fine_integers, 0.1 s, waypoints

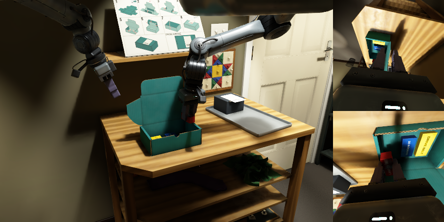R 410 -63 909, 24 2 -97, -9 100 0, 25. L 473 217 1033, -1 -36 -93, 100 -2 0, 22. Base. Camera -427 384 1308, 86 -36 -37, -40 -92 -3
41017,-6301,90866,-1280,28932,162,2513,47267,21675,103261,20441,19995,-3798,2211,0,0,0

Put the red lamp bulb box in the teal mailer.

40928,-5220,90879,-433,28948,22,15,47275,21620,103278,20398,20052,-3800,2211,6,10,-1
